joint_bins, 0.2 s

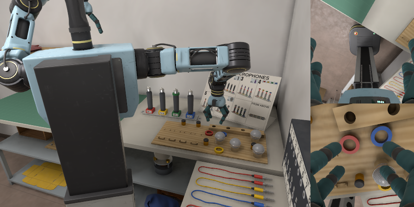R joints 78 109 -109 103 -93 60 -55, 268 -558 880, 0 0 -100, -65 -76 0, 50, tips 18 -33 131, 19 33 131, -19 33 131, -19 -33 131. L joints 144 -1 -128 49 -29 104 -51, 482 38 1338, 0 0 -100, 0 -100 0, 112, tips 19 66 131, 19 -66 131, -19 -66 131, -19 66 131. Torso joints 764. Base. Camera -713 -133 1441, 91 -11 -40, -14 -99 -6

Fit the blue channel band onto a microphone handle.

122 127 115 118 131 109 115 111 128 128 128 128 128 128 128 129 128 128 128 128 128 128 128 128 128 128 128 255 128 128 128 128 128 128 128 128 128 128 128 128 128 128 128 128
